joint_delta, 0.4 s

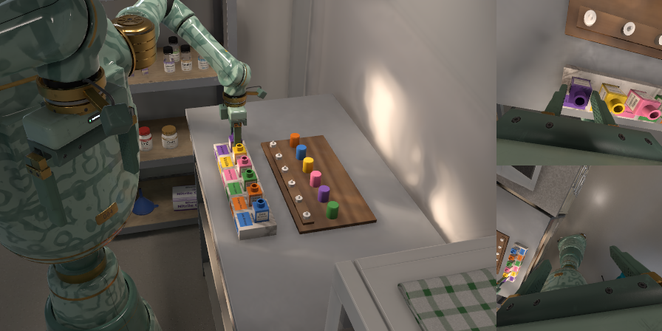R joints 137 39 -103 95 -101 128 -170, 408 -201 500, 0 0 -100, 0 -100 0, 110. L joints 90 125 -126 120 88 -65 63, 116 535 70, 1 -1 -100, 70 -71 1, 45. Torso joints 435. Base. Camera 822 -502 879, -44 68 -59, 84 54 0

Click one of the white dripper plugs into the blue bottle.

R501497499495500502497500 L435504675577617381576488 T499
